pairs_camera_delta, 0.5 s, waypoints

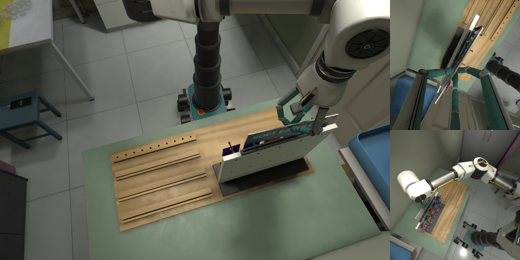R 240 -11 572, 4 44 90, -22 -87 44, 0, tips 0 -7 199, 4 4 199, -5 4 198. Base. Camera 889, -4 -44 -90

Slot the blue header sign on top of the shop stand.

position x=+0 y=+0 z=+0 rotation rx=+2.1 ry=+21.0 rz=+43.0 grip=+6 thumb thumb_x=+0 thumb_y=+14 thumb_z=-5 index index_x=-12 index_y=-13 index_z=-7 middle middle_x=+10 middle_y=-11 middle_z=-6 | base forward=+0 left=+0 turn_left=+0.0
